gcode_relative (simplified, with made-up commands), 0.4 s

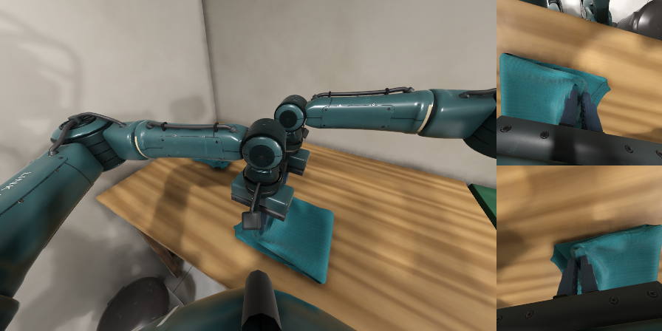R 453 -67 867, 0 0 -100, -42 -91 0, 7. L 328 -10 868, -1 -1 -100, 42 91 -1, 8. Base. Head 3 39. Camera 115 4 1208, 78 4 -63, 5 -100 0

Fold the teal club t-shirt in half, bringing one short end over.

T1 G91 G1 X3.8 Y8.4 Z-38.1 A-0.2 B0.1 C0.0 S6.7
T2 G91 G1 X4.6 Y8.7 Z-39.0 A0.0 B-0.2 C0.0 S7.9
